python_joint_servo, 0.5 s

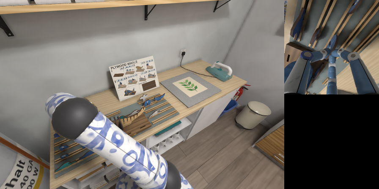R joints -47 38 -25 91 19 55 15, 501 246 93, -1 0 -100, 100 0 -1, 0, tips 0 -11 145, 5 5 144, -4 5 145. Torso joints 521. Base. Camera 12 110 731, 64 -36 -68, -50 -87 0
arm.servo_j([-0.815, 0.672, -0.438, 1.592, 0.327, 0.959, 0.270])
arm.gripper.move(0.000)
arm.move_thumb(0.000, -0.011, 0.145)
arm.move_index(0.005, 0.005, 0.144)
arm.move_middle(-0.004, 0.005, 0.145)
torso.move(0.521)
base.move(0.000, 0.000, 0.000)

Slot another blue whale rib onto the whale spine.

arm.servo_j([-0.774, 0.525, -0.413, 1.591, 0.226, 1.078, 0.048])
arm.gripper.move(0.037)
arm.move_thumb(0.000, 0.018, 0.124)
arm.move_index(-0.026, -0.014, 0.112)
arm.move_middle(0.028, -0.016, 0.111)
